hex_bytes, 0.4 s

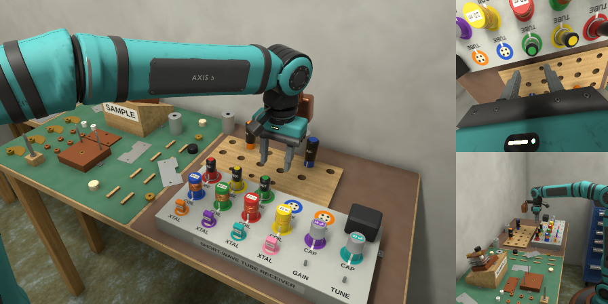R 106 469 597, 0 100 0, -87 0 50, 47. Camera 598, -1 59 81, 100 1 0

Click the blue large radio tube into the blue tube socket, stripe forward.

36C70C7A18027F18DB917
